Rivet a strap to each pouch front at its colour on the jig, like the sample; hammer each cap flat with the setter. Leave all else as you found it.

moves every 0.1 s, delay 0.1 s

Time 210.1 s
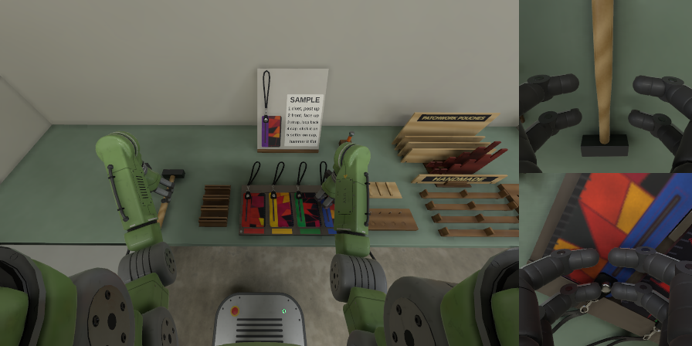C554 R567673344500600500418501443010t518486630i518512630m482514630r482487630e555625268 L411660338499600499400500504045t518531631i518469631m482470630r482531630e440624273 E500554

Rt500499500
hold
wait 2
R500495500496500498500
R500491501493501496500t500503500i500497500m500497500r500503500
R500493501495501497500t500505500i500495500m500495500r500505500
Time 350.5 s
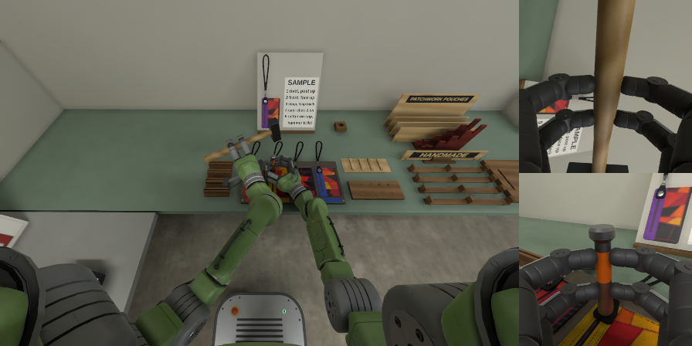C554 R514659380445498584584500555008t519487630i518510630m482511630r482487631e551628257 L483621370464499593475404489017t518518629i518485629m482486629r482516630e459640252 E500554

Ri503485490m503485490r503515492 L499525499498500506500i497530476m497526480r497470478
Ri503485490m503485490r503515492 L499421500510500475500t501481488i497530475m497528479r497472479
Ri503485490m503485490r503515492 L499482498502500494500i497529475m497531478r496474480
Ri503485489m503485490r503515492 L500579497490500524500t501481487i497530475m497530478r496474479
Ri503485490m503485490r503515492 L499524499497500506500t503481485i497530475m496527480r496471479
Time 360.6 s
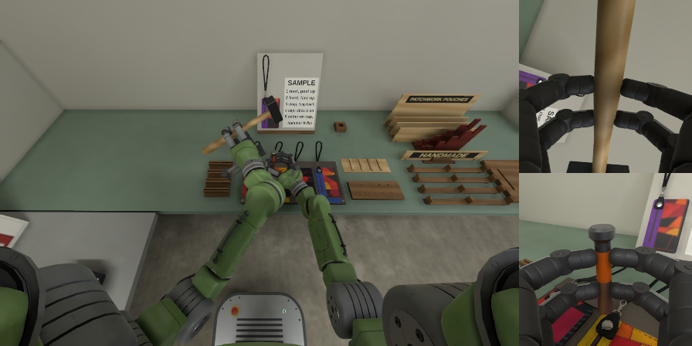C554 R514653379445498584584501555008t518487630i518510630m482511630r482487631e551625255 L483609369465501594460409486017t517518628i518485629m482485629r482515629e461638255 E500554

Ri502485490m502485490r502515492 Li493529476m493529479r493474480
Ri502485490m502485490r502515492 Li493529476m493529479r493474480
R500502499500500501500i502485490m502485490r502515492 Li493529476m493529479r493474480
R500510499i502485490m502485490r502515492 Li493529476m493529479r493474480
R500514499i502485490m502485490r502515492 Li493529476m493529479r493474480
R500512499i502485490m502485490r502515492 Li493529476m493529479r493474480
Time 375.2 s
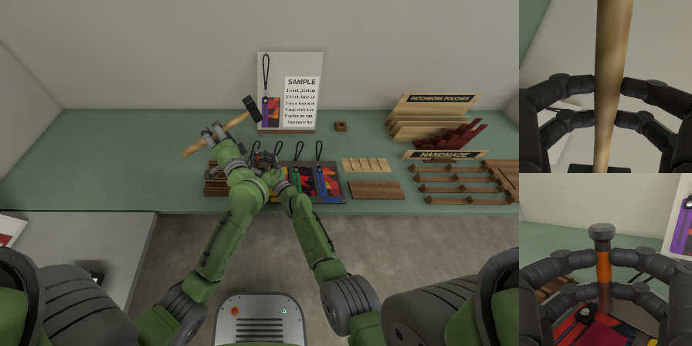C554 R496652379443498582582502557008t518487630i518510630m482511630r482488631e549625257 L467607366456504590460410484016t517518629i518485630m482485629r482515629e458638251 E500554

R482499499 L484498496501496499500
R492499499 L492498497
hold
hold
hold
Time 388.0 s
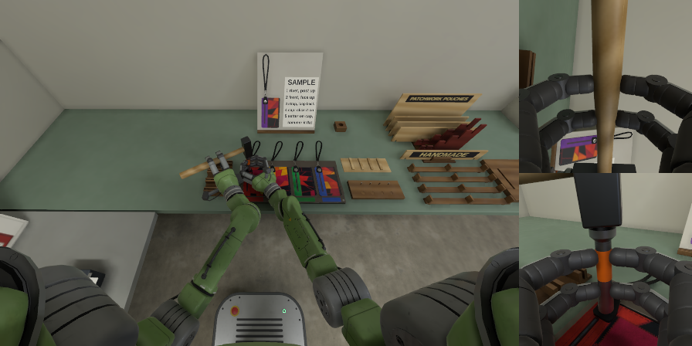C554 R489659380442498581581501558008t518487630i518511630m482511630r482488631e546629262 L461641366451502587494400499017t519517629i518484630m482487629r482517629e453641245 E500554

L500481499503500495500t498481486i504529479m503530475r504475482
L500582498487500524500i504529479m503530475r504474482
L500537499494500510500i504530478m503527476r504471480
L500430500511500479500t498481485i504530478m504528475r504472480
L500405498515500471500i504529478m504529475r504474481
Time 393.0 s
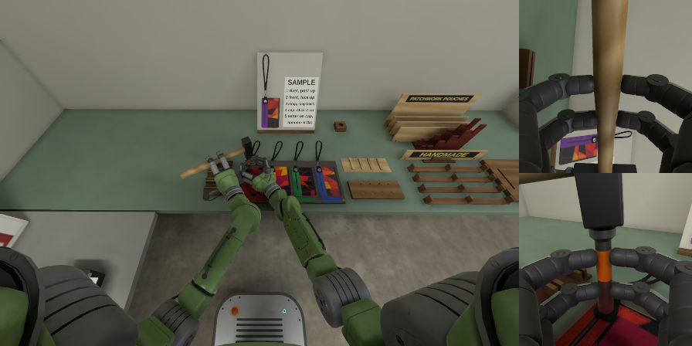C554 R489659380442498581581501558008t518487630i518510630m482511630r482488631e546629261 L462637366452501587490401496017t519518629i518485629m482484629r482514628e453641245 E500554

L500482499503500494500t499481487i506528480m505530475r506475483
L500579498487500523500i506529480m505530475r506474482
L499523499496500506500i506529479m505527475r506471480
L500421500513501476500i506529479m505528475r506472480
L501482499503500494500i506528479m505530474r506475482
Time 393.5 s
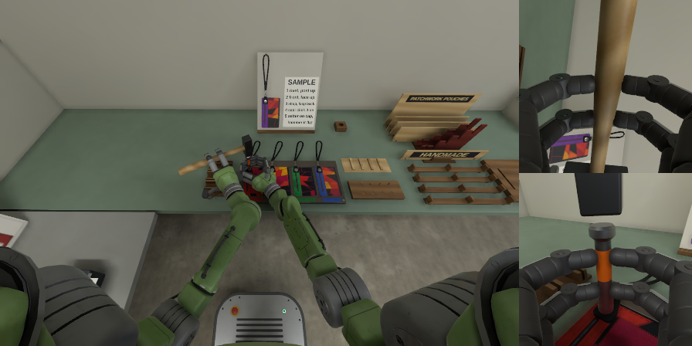C554 R490659379442498581581501558008t518487630i518510630m482511630r482488631e547629261 L462630366452501588484402492017t519518629i518485630m482485628r482514629e453641245 E500554

L500579498487500523500i506528480m505530475r506474482
Ri499485490m499484489r499516491 L499523499496500506500i506529479m506527476r506471481
L500422500513500476500i506529479m506528476r506473481
L500482499503500494500i506528479m506530474r506475482
L500582497486500524500i506528479m505530474r506474481
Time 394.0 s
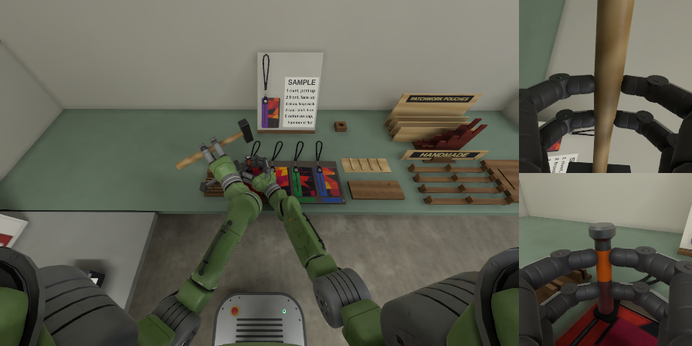C554 R490659379442498581581501558008t518487630i518510630m482511630r482488631e547629261 L462621366452500588476404487017t519518629i518485630m482486628r482516629e454640246 E500554

L499537498494500510500i506529479m506527476r506471481
L500430500512501479500i506529479m506528476r506472481
L500405499515500471500i506529479m506529475r506474482
L500427497511500478500i506529480m506530475r506474482
L500463498506500488500i506529480m506529475r506474482
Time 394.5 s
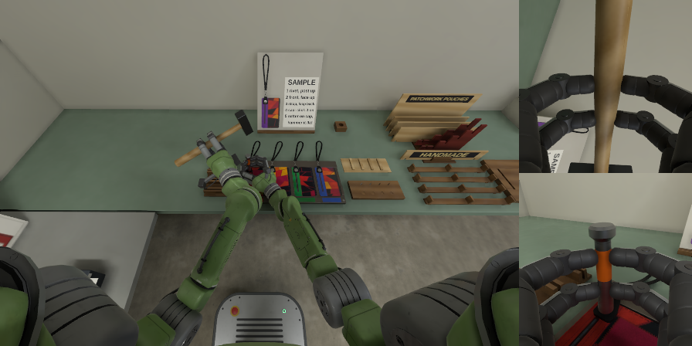C554 R489659380442498581581501558008t518487630i518510630m482511630r482488631e547629261 L462614366452502588467407484017t519518629i518485629m482485628r482515629e455639248 E500554

L500487500i506529480m506529475r506474482
Li506529480m506529475r506474482
Li506529480m506529475r506474482
Li506529480m506529475r506474482
L500499499501500499500i506529480m506529475r506474482
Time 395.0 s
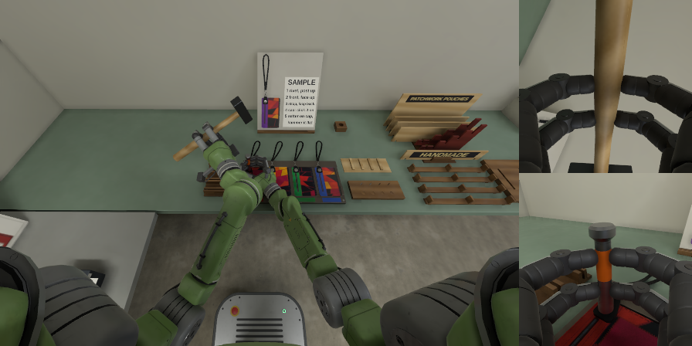C554 R489659380442498581581501558008t518487630i518510630m482511630r482488631e546629261 L462608366452502588462409481017t519518629i518485629m482485628r482515629e456638250 E500554

L500504499500500500500i506529480m506529475r506474482
L499514500498500503500i506529479m506529475r506474482
L499554501492499515500i506529479m506529475r506474482
L500616501482499534500i506529480m506529475r506474482
L500581499487500523500i506529479m506529475r506474481
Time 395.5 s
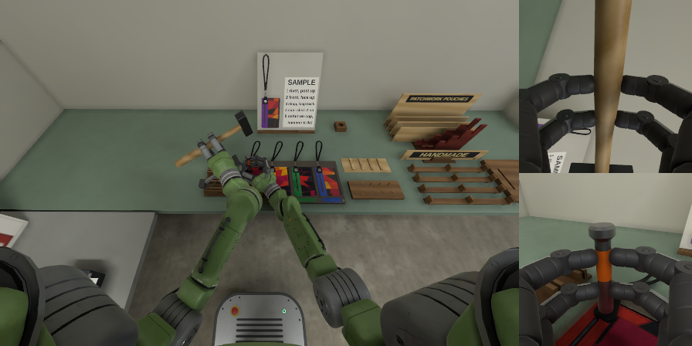C554 R489659380442498581581501558008t518487630i518510630m482511630r482488631e546629262 L462635367451501587488401495017t519518628i518485629m482485628r482515629e454641246 E500554

L500453499508501485500i506529480m506529475r506474482
L500437499509501481500i506529479m506528475r506473481
L500540498493500513500t499480486i506528479m506530475r507475482
L500565498490500518500t499481487i506529479m506527476r506472481
L500454500508500485500i506529479m506528475r506473481
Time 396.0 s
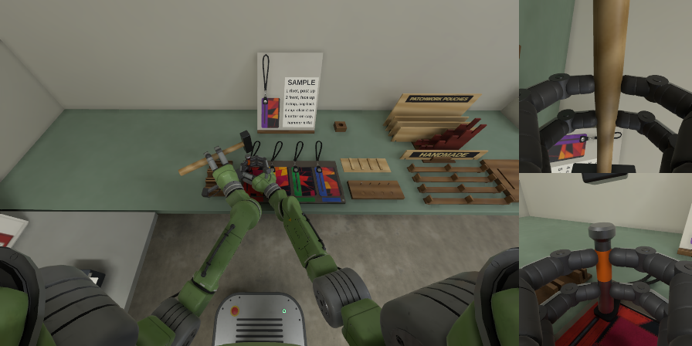C554 R489659380442498581581501558008t518487630i518510630m482511630r482488631e546629262 L462640366451501587493400497017t519517628i518485630m482486628r482516629e453642245 E500554

L500437500509500481500i506529479m506529475r507473481
L501541499493500513500i506529479m506531475r507476482
L500566498490500518500i506529479m506528476r507472481
L499455499508500486500i506529478m506528475r507473481
L500438500509500481500i506529479m506529475r507473481
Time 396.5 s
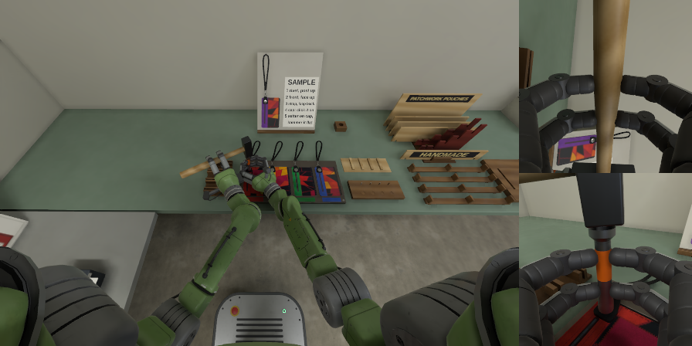C554 R489659380442498581581501558008t518487630i518510630m482511630r482488631e546629261 L462637366451502587490401496017t519518629i518485630m482485629r482514629e453642245 E500554

L500541499493500512500i507529479m506530475r507475482
L500566498490500518500i506529479m506528476r507472481
L499455499508500486500i507529479m506528475r507473481
Rt500506497i499485490m499484489r499516491 L500438500509501482500i507529479m506529475r507473481
Ri499485490m499484489r499516491 L500542499493501513500i507529479m506530475r507475482
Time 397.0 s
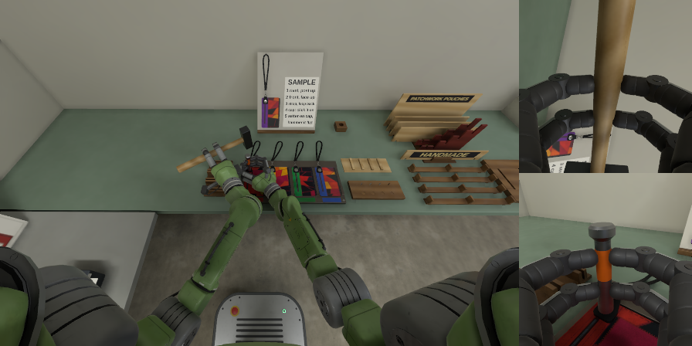C554 R490659379442498581581501558008t518487630i518510630m482511630r482488631e547629261 L462622366451500587477403488017t519517629i518485630m482486628r482516629e454641246 E500554

Ri499485490m499484489r499516491 L500567498490500518500i507529479m506528476r507472481
Ri499486491m499484489r499516491 L500455499508500486500i507529479m506528475r507473481
Ri499486491m499484489r499516491 L500439499509500481500t499481488i500529478m500528479r500473480
Ri499486490m499484489r499516491 L500543499493500513500
Ri499486490m499484489r499516491 L500567499490500519500
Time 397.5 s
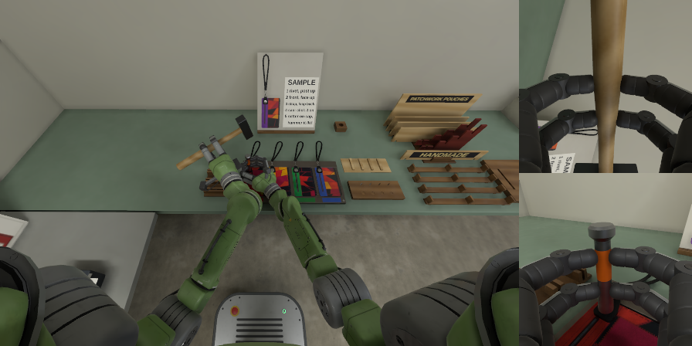C554 R489660380442498581581501558008t518487630i518510630m482511630r482488631e546629261 L462627366452502587480402491017t519518629i518485630m482486629r482516629e454640247 E500554

Ri499486491m499484489r499516491 L499456499508500486500
Ri499486491m499484489r499516491 L500439499509500481500
Ri499486490m499484489r499516491 L501544498493500513500t499481487i500530477m500531477
Ri499486491m499484489r499516491 L500567498489500519500m500527478r500472478
Ri499486491m499484489r499516491 L499456500507500486500
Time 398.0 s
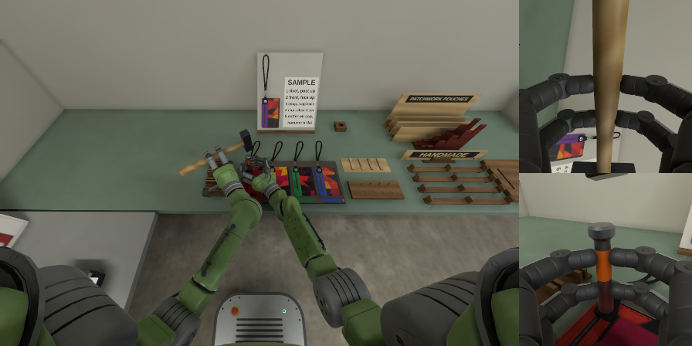C554 R489659380442498581581501558008t518487630i518510630m482511630r482488631e546629262 L461640366451502587493400498016t519517629i518484630m482486629r482516629e454641246 E500554

Ri499486491m499484489r499516491 L500439500510500481500
Ri499486490m499484489r499516491 L500544498493500513500m500531477r500475480
Ri499486491m499484489r499516491 L500568498489500519500m500527479r500472479
Ri499486491m499484489r499516491 L499457500508501486500
Ri499486491m499484489r499516491 L500439499510501481500
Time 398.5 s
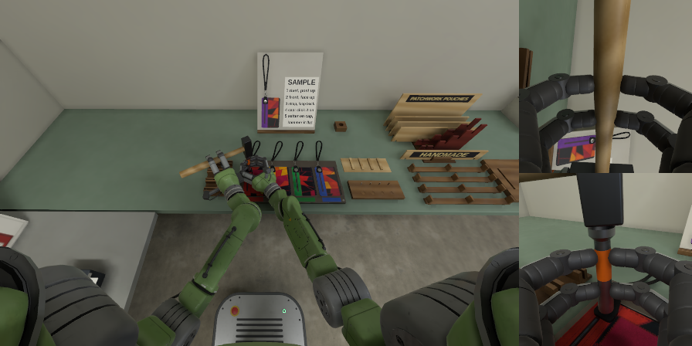C554 R489659380442498581581501558008t518487630i518510630m482511630r482488631e546629261 L462637366451502587489401496017t519518629i518485630m482484629r482514629e454641245 E500554

Ri499486490m499484489r499516491 L500544498493500513500m500531477r500475480
Ri499486491m499484489r499516491 L500568498489500519500m500527479r500472479
Ri499486491m499484489r499516491 L499457500507500486500
Ri499486491m499484489r499516491 L500440499509500482500
Ri499486491m499484489r499516491 L501544498493500513500m500531477r500475480
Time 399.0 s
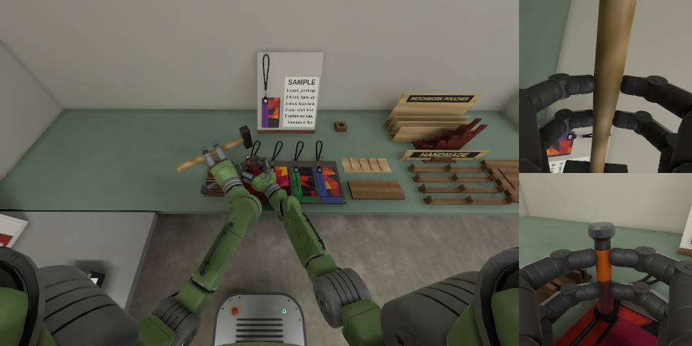C554 R490659379442498581581501558008t518487630i518510630m482511630r482488631e547629261 L462622367452500588477403488017t519517629i518485630m482486629r482515629e454641246 E500554

Ri499486491m499484489r499516491 L500568498489500519500m500527479r500471479
Ri499486491m499484489r499516491 L499456500508500486500
Ri499486491m499484489r498516491 L500440499510500481500
Rt501507496i499486491m499484490r498516491 L500544498493500513500m500531476r500475480
Ri499486491m499484489r498516491 L500568498489500519500m500528478r500472478
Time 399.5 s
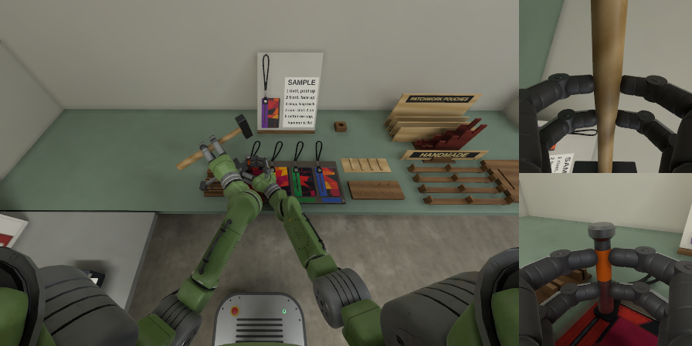C554 R489660380442498581581501558008t518487630i518510630m482511630r482488631e546629261 L462626366451501587480403490017t519517629i518485630m482486629r482515629e454640247 E500554

Ri498486491m499484489r498516491 L499456500507500486500
Ri499486491m499484489r498516491 L500440500509500481500
Ri499486491m499484490r499516491 L500544498493500513500r500475480
Ri499486491m499484490r499516491 L500576498488500521500m500527479r500471479
Ri499486491m499484489r499516491 L499478499504501493500
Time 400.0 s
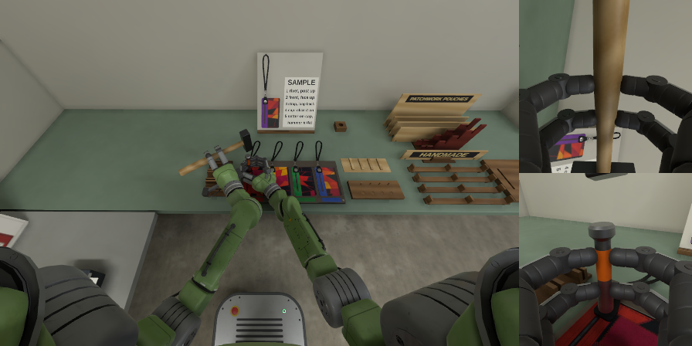C554 R489659380442498581581501558008t519487630i518510630m482511630r482488631e546629262 L461641366451502587493400499017t519517629i518484630m482487629r482516629e454641246 E500554

Ri499486491m499484489r499516491 L500412499514501473500
Ri499486491m499484489r499516491 L500411498514500474500m500531477r500475480
Ri499486491m499484489r499516491 L500448498508500483500
Ri499486491m499484489r499516491 L500478500505500492500
hold
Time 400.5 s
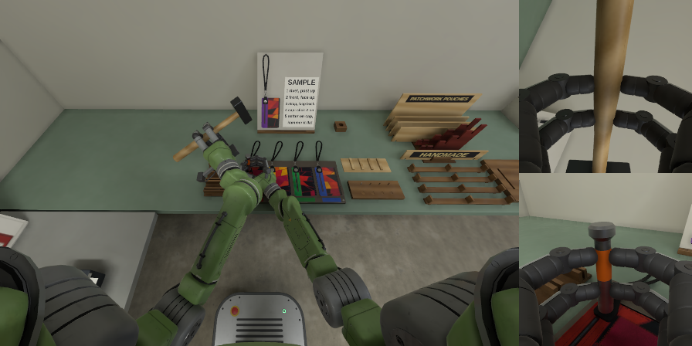C554 R489660380442498581581501558008t519487630i518510630m482511630r482488631e546629261 L462608366452502588461410481017t519518629i518485630m482485629r482514629e456638250 E500554

L500499499
hold
R500498498
R500490498
R500482499
R500479499
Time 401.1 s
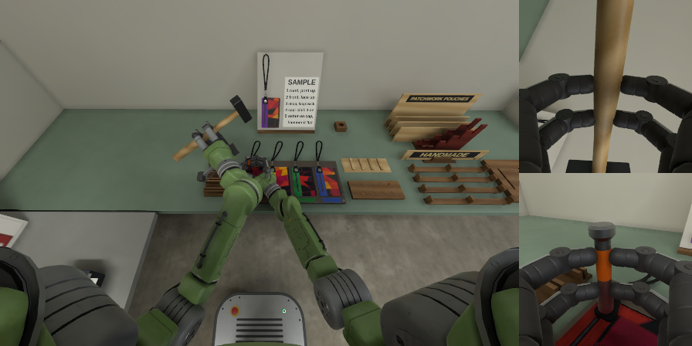C554 R490658379442499581581502558008t519487630i518510630m482511630r482488631e547629260 L462608366452501588461410480017t519518629i518485630m482485629r482514629e456638250 E500554

R500485498
R500492498
hold
hold
hold
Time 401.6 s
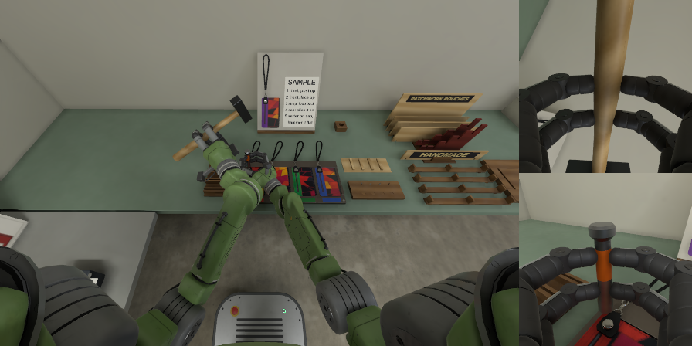C554 R489652379442499581581501558008t519487630i518510630m482511630r482488631e547626259 L462608366452501588461410480017t519518629i518485630m482485629r482514629e456638250 E500554

hold
hold
R500506499
R500514499
R500515499
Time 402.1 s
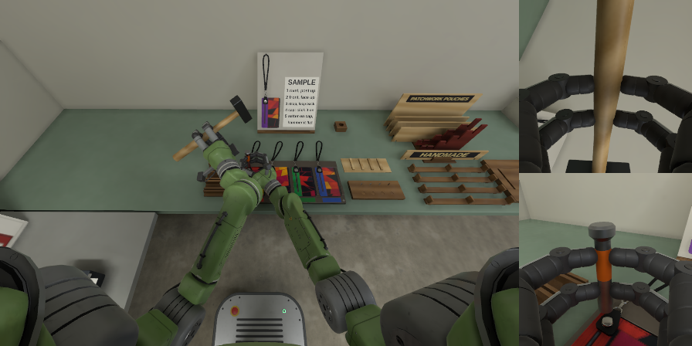C554 R489655379442499581581502558008t519487630i518510630m482511630r482488631e547627259 L462608366452501588461410480017t519518629i518485630m482485629r482514629e456638250 E500554

R500511499501501499500
R500509499
R500508499500500500500
R500504499
hold
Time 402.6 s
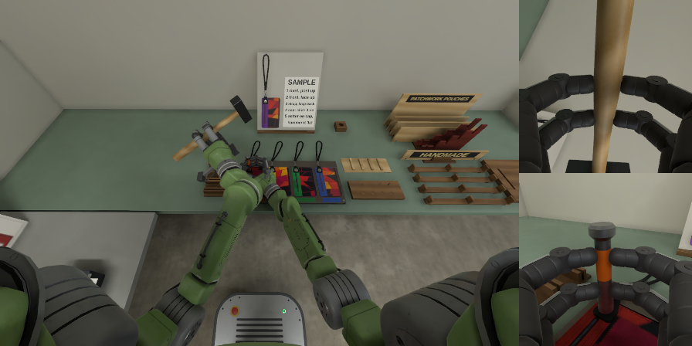C554 R489660379442498582582501558008t519487630i518510630m482511630r482488631e547630260 L462608366452501588461410480017t519518629i518485630m482485629r482514629e456638250 E500554

hold
L499510499499500503500
L500531499496499509500
L500587500487499526500
L500617500481500535500
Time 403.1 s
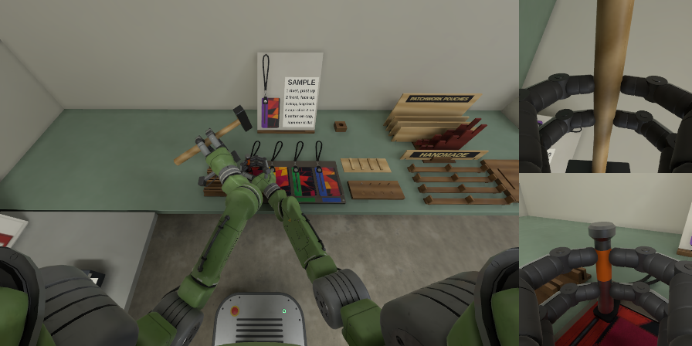C554 R489660380442498582582501558008t519487630i518510630m482511630r482488631e546630261 L462618366451500587473405485017t519517629i518485630m482485629r482515629e455639249 E500554

L500524498496501506500
R500504498 L501419499513501475500m500527478r500472478
L500480499502500494500i500529478m500530477r500474480
L500578498487500522500
L499523499497500505500m500526479r500471478
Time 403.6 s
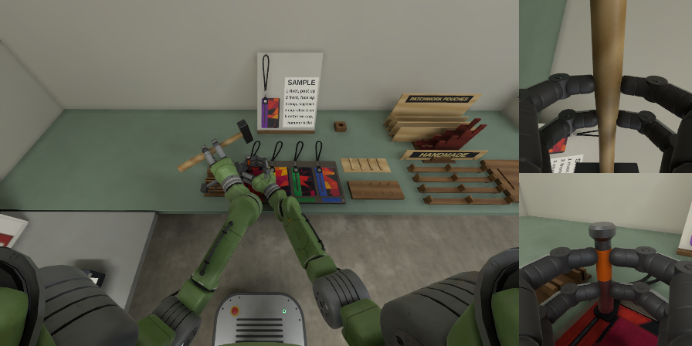C554 R489660380442498582582500558008t519487630i518511630m482511630r482488631e546630261 L462634366451502587487401495017t519518629i518485630m482485629r482515629e454640247 E500554

L500420500513500476500
L500481499502500495500m500530478r500475481
L500579497487500523500
L499524498497500506500m500527479r500471479
L500421500513500476500
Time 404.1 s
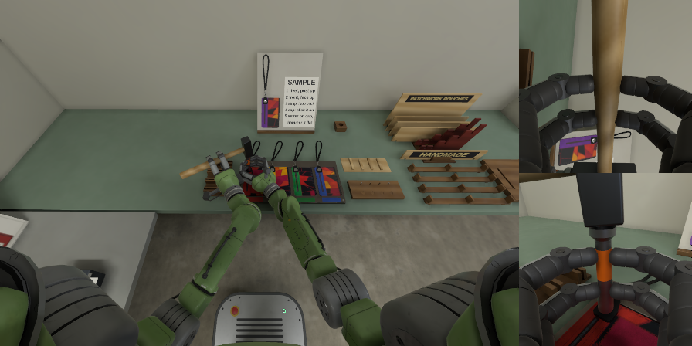C554 R489659380442498582582501558008t519487630i518511630m482511630r482488631e546630261 L462641366451501587495400498017t519517629i518484630m482487629r482517629e453641245 E500554

L500482499502500495500m500530477r500475480
L500579498487500523500
L499523499497500505500m500527479r500471478
L500421500513501476500
L500481499502500495500m500530478r500475481
